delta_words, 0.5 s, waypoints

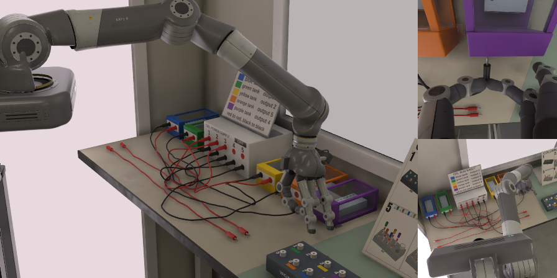R 217 772 1448, -9 99 -14, 52 -7 -85, 0, tips 0 -13 157, 30 95 177, 0 8 160, -30 95 176. Base. Camera 1590, -1 36 93, 100 1 0

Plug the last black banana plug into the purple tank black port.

R right 5 up 1 away 3 tipright 1t500505497i500500500m500491495r500500500 B500500500
